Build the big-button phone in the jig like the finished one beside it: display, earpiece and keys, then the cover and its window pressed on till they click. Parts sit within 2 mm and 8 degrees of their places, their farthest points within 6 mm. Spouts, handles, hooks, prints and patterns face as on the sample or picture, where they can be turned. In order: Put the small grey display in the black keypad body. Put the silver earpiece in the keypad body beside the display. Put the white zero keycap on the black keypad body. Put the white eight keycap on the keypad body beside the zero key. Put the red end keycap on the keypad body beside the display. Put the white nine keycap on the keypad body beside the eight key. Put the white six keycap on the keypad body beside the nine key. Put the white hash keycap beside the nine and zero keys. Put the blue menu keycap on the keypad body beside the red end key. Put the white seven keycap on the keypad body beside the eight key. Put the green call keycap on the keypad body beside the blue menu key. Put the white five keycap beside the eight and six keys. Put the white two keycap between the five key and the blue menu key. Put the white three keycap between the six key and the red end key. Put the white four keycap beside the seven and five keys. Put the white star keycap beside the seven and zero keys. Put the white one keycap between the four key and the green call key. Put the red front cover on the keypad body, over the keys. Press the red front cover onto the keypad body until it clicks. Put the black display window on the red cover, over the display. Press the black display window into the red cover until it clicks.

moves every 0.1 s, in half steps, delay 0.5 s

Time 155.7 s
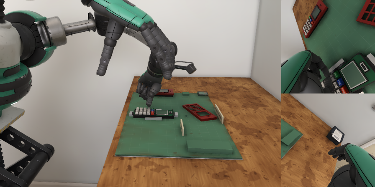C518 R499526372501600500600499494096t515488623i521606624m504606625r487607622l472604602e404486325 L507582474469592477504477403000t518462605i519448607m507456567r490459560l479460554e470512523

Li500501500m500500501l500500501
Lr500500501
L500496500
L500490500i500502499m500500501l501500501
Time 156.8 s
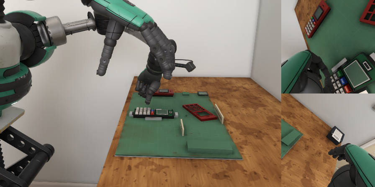C518 R499525372501600500600499494096t515488623i521606624m504606625r487607622l472604602e404486325 L508579474469593478501478403000t517461606i519449607m507456567r490459560l479460555e470509522

L585500499502570478500t498512502r500500502e499494497
L589500501499572476500e494494513
L588498503494572475500m500500501e490496527
L582504501493568477500
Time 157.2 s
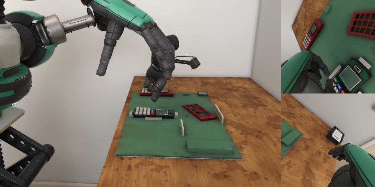C518 R499526372501600500600499494096t515488623i521606624m504606625r487607622l472604602e404486325 L517578474471595489475482405015t516475614i517432615m507456569r490459563l478461558e471507517

L573510503491562480500t502500500
L560520502492552483500
L543522503493538489500t501500500
L528520501495524492500
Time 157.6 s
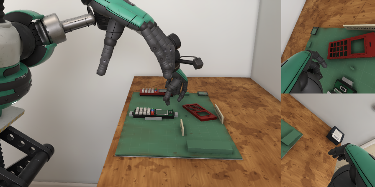C518 R499525371501600500600499494096t515488623i521606624m504606625r487607622l472604602e404486325 L536577475484599502431490428041t514491617i515415618m506456574r490460566l478461559e470506519

L513512501496512495500
hold
hold
hold
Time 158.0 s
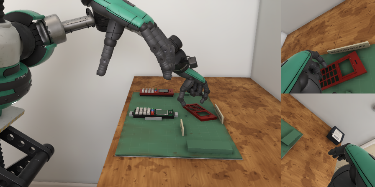C518 R499526372501600500600499494096t515488623i521606624m504606625r487607622l472604602e404486325 L550580476498600501407498462041t515491617i515415618m506456574r490460566l478461559e469510524

L501504498
L501510498
L498514499
L497512501
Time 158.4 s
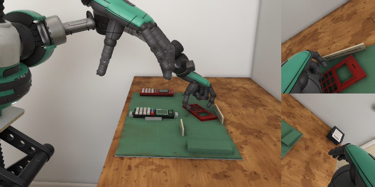C518 R499525372501600500600499494096t515488623i521606624m504606625r487607622l472604602e404486325 L553582476500600499405500470041t515491617i515415618m506456574r490460566l478461559e469512525

L500510500
L500506500t500498496i500503496
L500504500t500496492i500505492
L500504500t500496493i500505493
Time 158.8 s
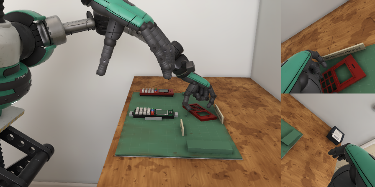C518 R499526372501600500600499494096t515488623i521606624m504606625r487607622l472604602e404486325 L553584476500600499405500470041t515491617i515415618m506456574r490460566l478461559e469512525

L500504500t501495494i501504494
L500504500t501495496i501505497
L499500502t500499501i500502500
L499496502t499497502i500506501m500500498r500500498l501500499e497490501
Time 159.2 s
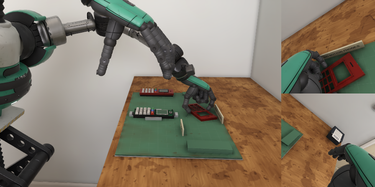C518 R499526372501600500600499494096t515488623i521606624m504606625r487607622l472604602e404486325 L553586476500600499405500470037t515489613i515418614m506456574r490460566l478461559e469513525

L500494500t499496502i501507500m500500497r500500497l501500497
Lt499493498i501508497m500500497
L500496500t499492498m500500497r500500497l500500497
Lt500491497i501508497m500500497r500500497
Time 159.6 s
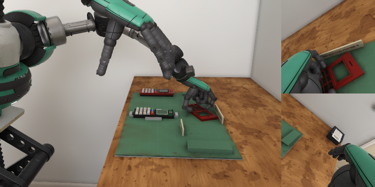C518 R499525372501600500600499494096t515488623i521606624m504606625r487607622l472604602e404486325 L553586476500600499405500470033t516486608i516419609m506456574r490460566l478461559e469514525

Lt500490498i501509498m500500497l501499498
Lm500500497r500500497l501499498
hold
Lm500500497r500499497l500500498
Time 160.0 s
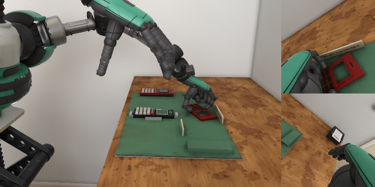C518 R499525372501600500600499494096t515488623i521606624m504606625r487607622l472604602e404486325 L553586476500600499405500470034t515487610i516421609m506456571r490460563l479461556e469512525

hold
L498492499m501500497l500499498
L497484501500498500500
L491472499498490499500m500499498r500499499l500499499
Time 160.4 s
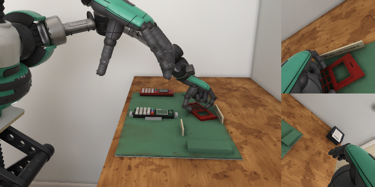C518 R499525372501600500600499494096t515488623i521606624m504606625r487607622l472604602e404486325 L553585476500600499405500470033t515487610i515421609m506456567r490460559l479460553e469512525

L485468498498480499500
L473470495500468500500
L461478495499458502500r499499499
L449488492497452501500e502484485
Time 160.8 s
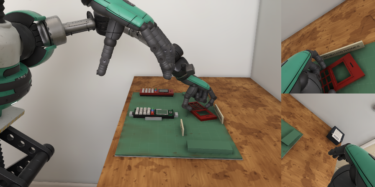C518 R499526372501600500600499494096t515488623i521606624m504606625r487607622l472604602e404486325 L553584476500600499405500469033t515487610i515421609m507456563r490459557l479459551e469512525

L440496491498452499500e502480482
L434500489500452500500
L431498490499452502500
L427500488499452502500
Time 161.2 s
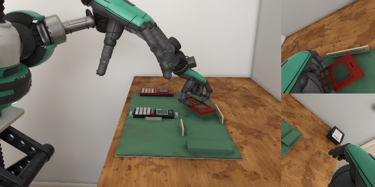C518 R499526371501600500600499494096t515488623i521606624m504606625r487607622l472604602e404486325 L546578475501600497416499446034t515487610i515421609m506455562r490458556l478459551e469509524

L429500489497452501500
L432500488497450501500
L435502490499450502500e505496480
L443504490500452500500
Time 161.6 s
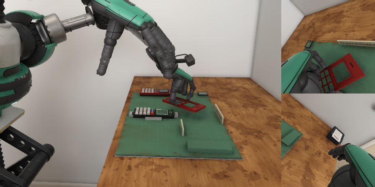C518 R499525371501600500600499494096t515488623i521606624m504606625r487607622l472604602e404486325 L535578473502600497436499423034t515487610i515421609m506455562r490458556l478459551e469506521

L453506492498454499500
L464508494497462501500
L476506497499472502500
L487504499500484500500
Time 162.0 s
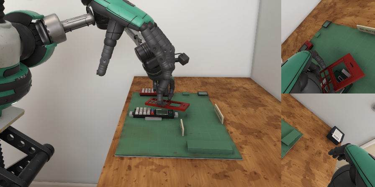C518 R499525372501600500600499494096t515488623i521606624m504606625r487607622l472604602e404486325 L521578470504600496466497406034t515487610i515421609m506455562r490458556l478459551e470506518

hold
hold
hold
L500502500501500503500
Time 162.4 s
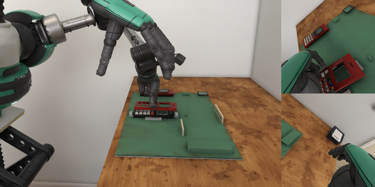C518 R499526372501600500600499494096t515488623i521606624m504606625r487607622l472604602e404486325 L513579469505600496494496400034t515487610i515421609m506455562r490458556l478459551e471507516

hold
L500504500
L500508500
L499512502
L499514502
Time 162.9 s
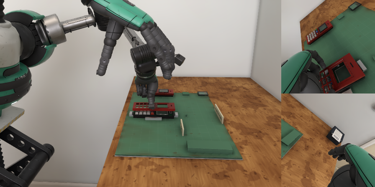C518 R499525372501600500600499494096t515488623i521606624m504606625r487607622l472604602e404486325 L512579469505600496496496400034t515487610i515421609m506455562r490458556l478459551e471507516

L500514500
L500514500
L500512500
L500508500t501492498i501507499
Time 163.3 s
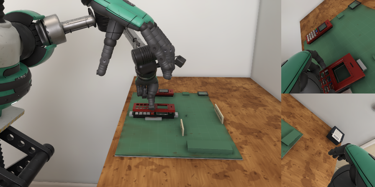C518 R499525372501600500600499494096t515488623i521606624m504606625r487607622l472604602e404486325 L512581469504600497496497400034t515487610i515421609m506455562r490458556l478459551e471508515

L500502500t500497500i500502500
L500498500t500501501i500500501
L500494500t500501502i500499502
L500492500499500502500t499502503i500498504
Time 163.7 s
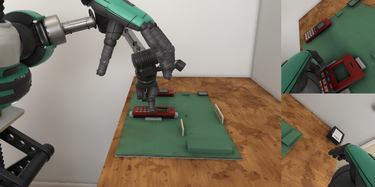C518 R499526372501600500600499494096t515488623i521606624m504606625r487607622l472604602e404486325 L513584469504600497496497400034t515487610i515421609m506455562r490458556l478459551e472510515

L498492499t500504506i500494508m500501503r500501502l500501501
L497494501t500504506m500501506r501503503l501503503
L499496502i500497504r500501506l500502505
Lm500500506r500501504
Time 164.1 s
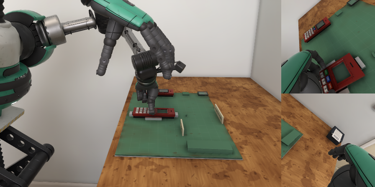C518 R499526372501600500600499494096t515488623i521606624m504606625r487607622l472604602e404486325 L513584469504600497496497400035t515487611i515420610m506455562r490458556l478459551e472510515

L500498500m500500506r500500503l500500502
Lr500500502l501500502
Lm500500503r500500502
Lr500500502l501500502
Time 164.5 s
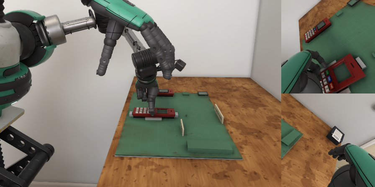C518 R499525372501600500600499494096t515488623i521606624m504606625r487607622l472604602e404486325 L512583469504600496496496400042t515492617i515414618m506456568r490460560l479461554e472509515

L500500500t500496493i500506491r500500503l500500503
L503500499502502501500t501489489i501511489l500500502
L506500499503502502500t500493498i500504500r500500501
L507500500t501487497i501511498m500500498r500500498l500499498
L506500499501502503500t501500497i501501497m500501500r500500501l501500500
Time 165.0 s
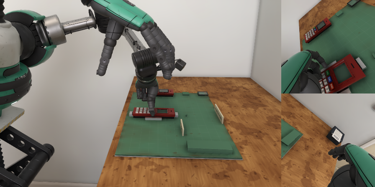C518 R499525372501600500600499494096t515488623i521606624m504606625r487607622l472604602e404486325 L512583469504600496496496400042t515492618i515414619m506456574r490460564l479461558e472509515

L506500499501502503500i500498494m500500501r500500501l500500501
L504498500502500504500t499509502i500497498m500500501
L506498501503500502500t500499498
L506502499t500497498
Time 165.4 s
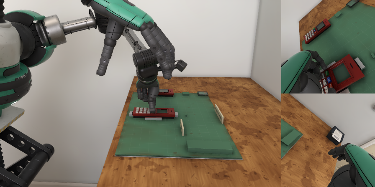C518 R499526371501600500600499494096t515488623i521606624m504606625r487607622l472604602e404486325 L514583469502600498495498400022t516479611i516427612m506456573r490460565l478461558e472510514

L503508499
L500512500e501498494
L500516500
L498518499
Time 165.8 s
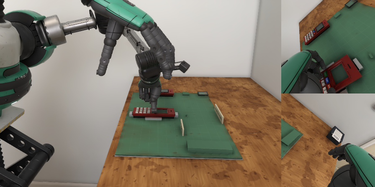C518 R499525372501600500600499494096t515488623i521606624m504606625r487607622l472604602e404486325 L515583469500600499494499400027t516483608i516425608m506456574r490460566l478461560e473510513

L499524502t502500500i500501500
L499532502t501500500i500500501
L499536502t500498500i500504500m500500499r500500499l501500499
L501538503t500494500i501509499m500500497r500500497l501500497
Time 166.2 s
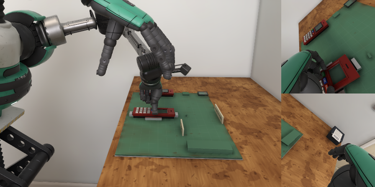C518 R499525372501600500600499494096t515488623i521606624m504606625r487607622l472604602e404486325 L515585469501600499494499400025t516480606i516425607m506456574r490460566l478461560e473510512

L501538503t501490499i502514497
L500532504t501487498i502516496m500500497r500500497l501500497
L501518503m500500497r500500497l501500497
L501504503t502489499i502514497r500500498l500500499
